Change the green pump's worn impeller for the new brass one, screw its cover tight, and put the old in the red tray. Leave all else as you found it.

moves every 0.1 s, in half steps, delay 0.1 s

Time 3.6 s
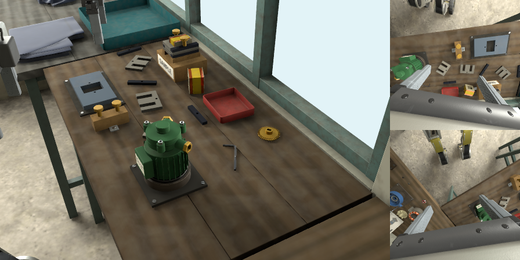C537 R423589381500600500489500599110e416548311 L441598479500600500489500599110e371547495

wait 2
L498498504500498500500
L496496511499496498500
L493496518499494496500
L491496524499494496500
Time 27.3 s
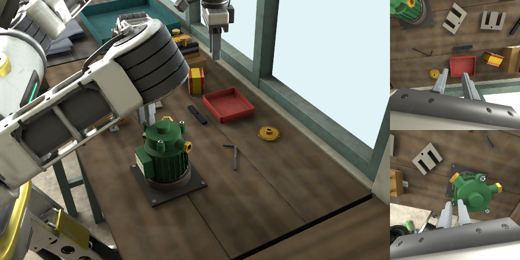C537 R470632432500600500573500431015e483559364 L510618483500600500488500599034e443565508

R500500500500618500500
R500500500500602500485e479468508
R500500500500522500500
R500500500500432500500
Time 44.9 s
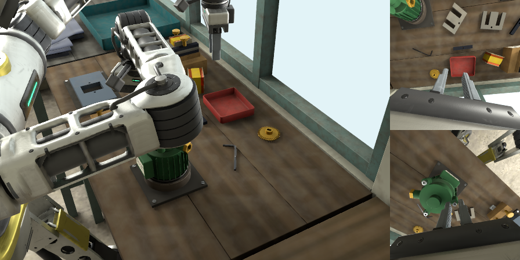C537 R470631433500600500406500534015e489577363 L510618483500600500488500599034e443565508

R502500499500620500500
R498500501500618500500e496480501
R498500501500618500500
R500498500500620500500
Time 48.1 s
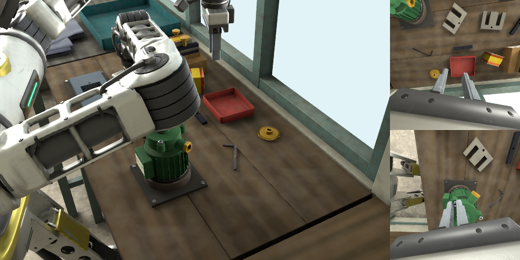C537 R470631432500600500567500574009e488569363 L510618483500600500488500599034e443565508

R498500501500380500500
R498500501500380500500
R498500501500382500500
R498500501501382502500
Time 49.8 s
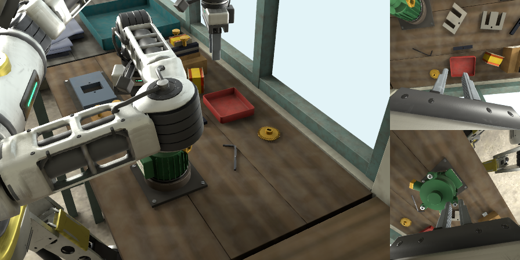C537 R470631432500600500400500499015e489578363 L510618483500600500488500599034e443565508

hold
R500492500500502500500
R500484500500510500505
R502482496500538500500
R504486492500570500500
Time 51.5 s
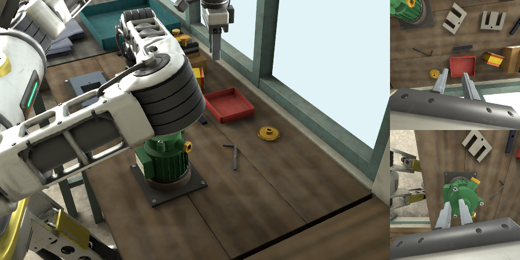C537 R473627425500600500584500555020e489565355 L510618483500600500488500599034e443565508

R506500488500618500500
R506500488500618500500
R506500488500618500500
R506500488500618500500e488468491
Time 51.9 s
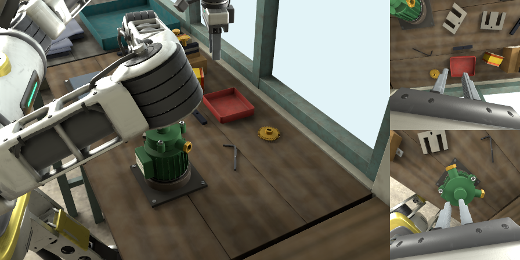C537 R475628422500600500595500470020e488561353 L510618483500600500488500599034e443565508

R506500488500616500500e485464494
R506500488500616500500
R506500488500618500500
R506500488500618500500
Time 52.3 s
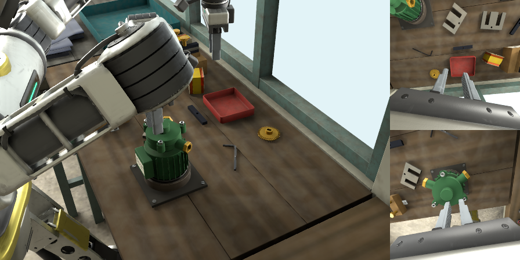C537 R476628420500600500538500408020e485553351 L510618483500600500488500599034e443565508

R506498488500618500500
R506498488498618501500
R506500488498618501500
R506502488500616500500
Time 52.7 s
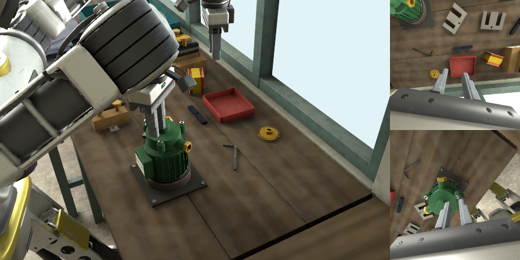C537 R477627417500600500453500412020e481547350 L510618483500600500488500599034e443565508

R504504489500602500500
R504506492500582500500
R502508496500548500500
R500508497500518500500
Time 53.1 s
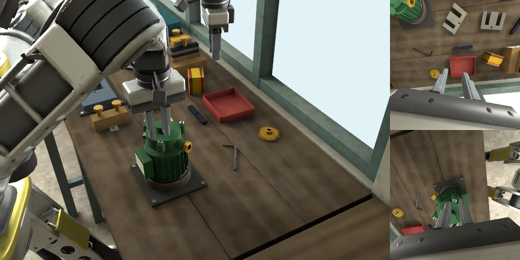C537 R478628415500600500407500462020e477541351 L510618483500600500488500599034e443565508

R500506500
hold
hold
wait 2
R502502499500500500495
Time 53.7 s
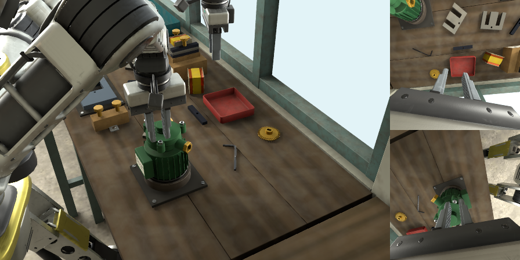C537 R478629415500600500406500465020e476540351 L510618483500600500488500599034e443565508

R502506499
R500510497
R499514498
R500512500
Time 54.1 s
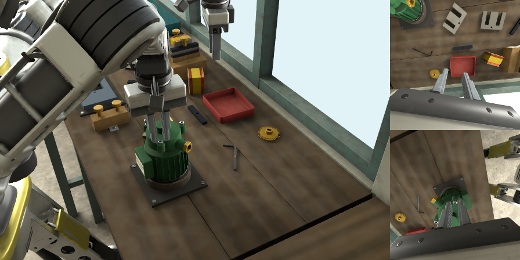C537 R479631415500600500406500465015e477541351 L510618483500600500488500599034e443565508

R502508499
R502504499
R500502500500500500485
hold
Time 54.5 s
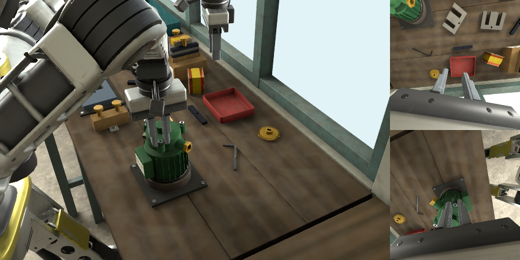C537 R479633414500600500406500465015e477541352 L510618483500600500488500599034e443565508

hold
hold
R500500500500492500500
R500500500500452500500
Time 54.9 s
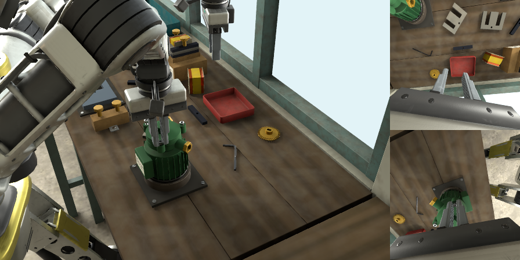C537 R479633414500600500406500465009e477541352 L510618483500600500488500599034e443565508

R500500500500410500500
R501500502500392500500
R501500502500388500500
R501500502500388500500
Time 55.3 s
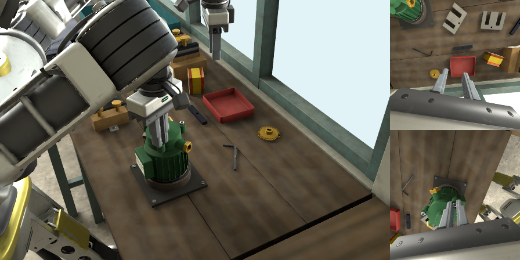C537 R479633414500600499447500415009e481546350 L510618483500600500488500599034e443565508

R501500502501388502500
R501500502501386502500e516526488
R501500502503386500500
R501500502502388499500
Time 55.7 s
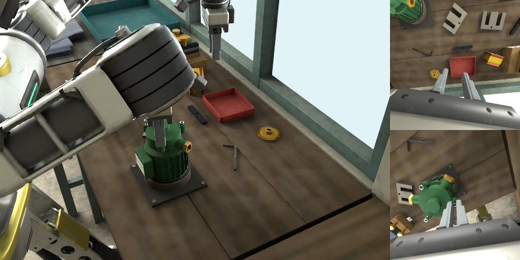C537 R479633414500600499529500404009e485553347 L510618483500600500488500599034e443565508

R501500502502388499500
R501500502500386500500
R501500502500386500500
R501500502501388502500
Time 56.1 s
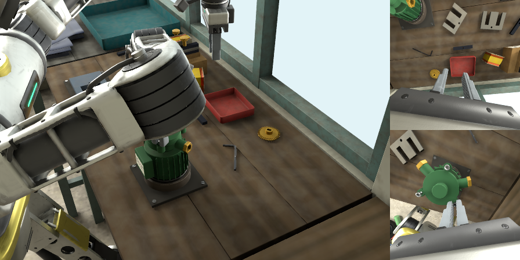C537 R479632414500600499591500458009e489559346 L510618483500600500488500599034e443565508

R501500502501388502500
R501500502500386500500e506516495
R501500502502386499500
R501500502502388499500
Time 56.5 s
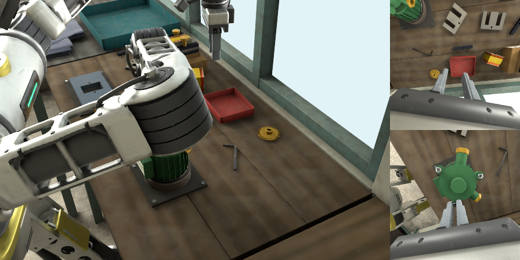C537 R479632414500600499592500540009e491564345 L510618483500600500488500599034e443565508

R501500502500388500500
R501500502500386500500
R501498502500386500500
R501498502500386500500e503510498
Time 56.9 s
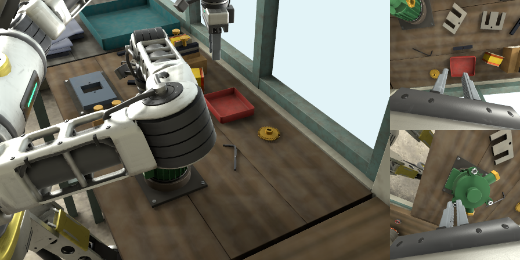C537 R479632414500600500531500595009e492569344 L510618483500600500488500599034e443565508

R501498502500388500500
R501498502500388500500
R501498502500386500500
R501498502500386500500
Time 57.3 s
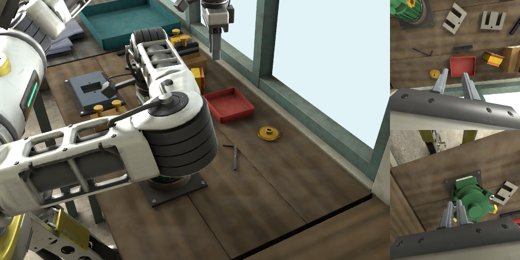C537 R479632414500600500449500586009e493572344 L510618483500600500488500599034e443565508

R501498502501388502500
R501498502501388502500
R501498502502394499500e502508499
R501498502502434499500
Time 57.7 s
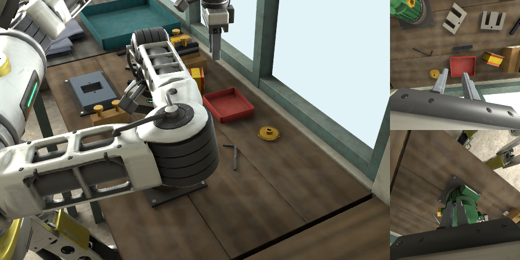C537 R479632414499600500402499520009e494576344 L510618483500600500488500599034e443565508

R501498502500476500500
hold
hold
R501500502502550499510
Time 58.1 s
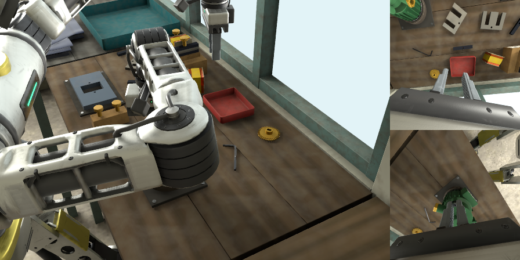C537 R479632414499600500400499500009e494577344 L510618483500600500488500599034e443565508

R501500502502600499506
R500500500500618500500e497482500
R499500498498618501500
R499500498500618500500
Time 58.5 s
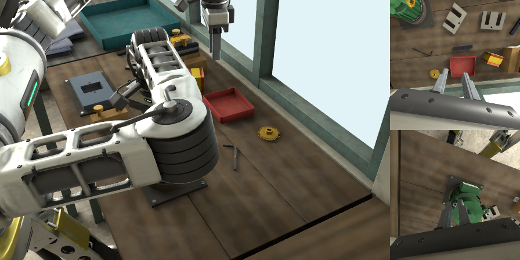C537 R479632415500600500423500563015e493574344 L510618483500600500488500599034e443564508

R500500500500620500500
R500500500500620500500e496480501
R498500501500618500500
R500500500500618500500
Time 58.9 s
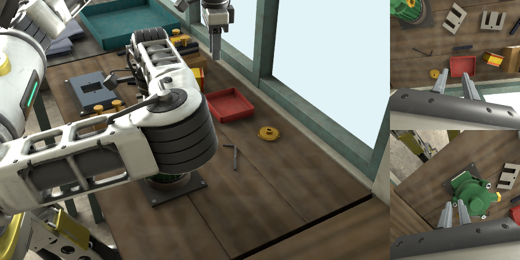C537 R479632414500600500501500600015e493571344 L510618483500600500488500599034e443565508

R500500500500618500500
R500498500500620500500e493476500
R500500500500620500500
R500500500500618500500
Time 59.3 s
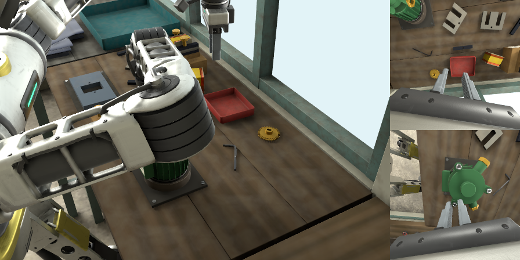C537 R479632415500600500578500562015e492567344 L510618483500600500488500599034e443565508

R500500500500618500500
R500500500500618500500
R500500500500618500500e490470503
R500500500500620500500
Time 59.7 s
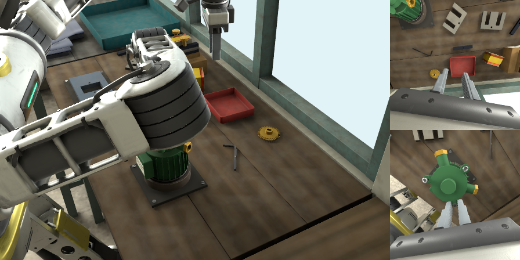C537 R479632415500600500598500479015e490562345 L510618483500600500488500599034e443565508

R500498500500620500500
R500500500500618500500
R500500500500618500500
R499500498500618500500
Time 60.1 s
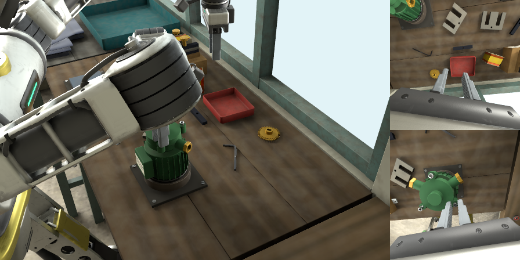C537 R479632414500600500546500411015e487556346 L510618483500600500488500599034e443565508

R500500500500602500485e480468510
R500500500500520500500
R500498500500432500500
R500498500500390500500
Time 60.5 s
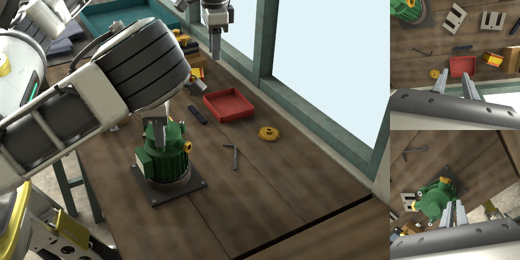C537 R479632414500600500508500400009e485551347 L510618483500600500488500599034e443565508

R500498500500382500500
R500498500500382500500
R500498500500380500500
R500498500500380500500
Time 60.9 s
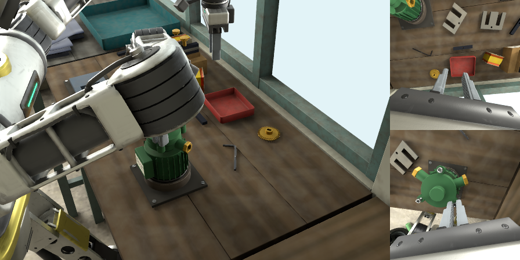C537 R479632415500600500582500443008e488558346 L510618483500600500488500599034e443565508

R500498500500382500500e509520496
R500498500500382500500
R500498500500382500500
R500498500501382502500
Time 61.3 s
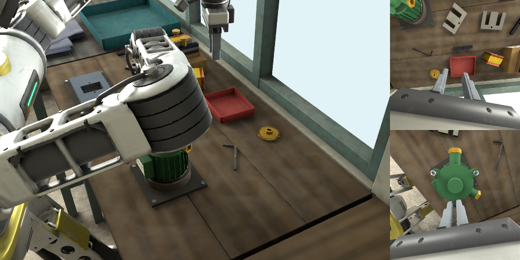C537 R478632415500600500596500527008e491564345 L510618483500600500488500599034e443564508

R502498499501382502500
R502498499500380500500
R503498500499380498500e503512500
R503498500500382500500
